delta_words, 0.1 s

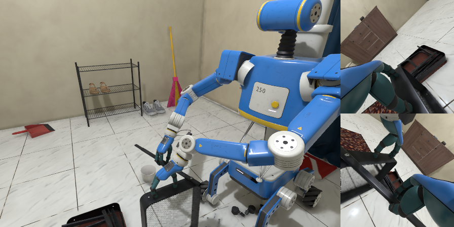R -30 616 798, 0 100 0, -69 0 -72, 15, tips 15 30 124, 21 60 125, 4 61 125. L -23 610 615, -1 100 0, 89 1 46, 78, tips 15 0 124, 21 -93 126, 4 -93 125. Base. Camera 983, 0 40 92, 100 0 0

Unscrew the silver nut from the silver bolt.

R right 23 down 1 away 20 cw 11 close 15t501516495i500489496m500495497 L right 3 down 8 tipright 1 open 1t501501500i500500500m500500501 B500500500
